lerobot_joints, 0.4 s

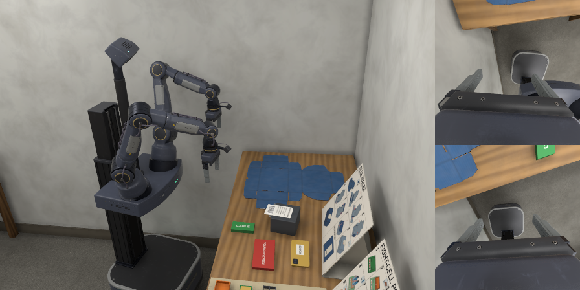R joints -24 31 5 93 -22 67 40, 443 -48 180, 0 0 -100, 0 -100 0, 110. L joints 4 -8 -5 115 -22 71 -2, 307 323 219, 0 0 -100, 0 -100 0, 110. Torso joints 477. Base. Camera 1104 -1480 1127, -36 82 -45, 93 37 -6
{"right_j1.pos": -24.4, "right_j2.pos": 31.3, "right_j3.pos": 5.1, "right_j4.pos": 93.2, "right_j5.pos": -21.9, "right_j6.pos": 67.3, "right_j7.pos": 39.6, "right_grip.pos": 100, "left_j1.pos": 3.6, "left_j2.pos": -8.4, "left_j3.pos": -5.0, "left_j4.pos": 115.4, "left_j5.pos": -21.8, "left_j6.pos": 71.2, "left_j7.pos": -1.8, "left_grip.pos": 100, "t1.pos": 477.0, "forward.pos": 0.0, "left.pos": 0.0, "turn_left.pos": 0.0}

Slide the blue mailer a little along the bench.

{"right_j1.pos": -24.3, "right_j2.pos": 31.5, "right_j3.pos": 5.1, "right_j4.pos": 92.8, "right_j5.pos": -21.9, "right_j6.pos": 67.5, "right_j7.pos": 39.4, "right_grip.pos": 100, "left_j1.pos": 3.6, "left_j2.pos": -8.1, "left_j3.pos": -5.0, "left_j4.pos": 115.1, "left_j5.pos": -21.7, "left_j6.pos": 71.3, "left_j7.pos": -1.7, "left_grip.pos": 100, "t1.pos": 477.0, "forward.pos": 10.1, "left.pos": -4.2, "turn_left.pos": 1.5}
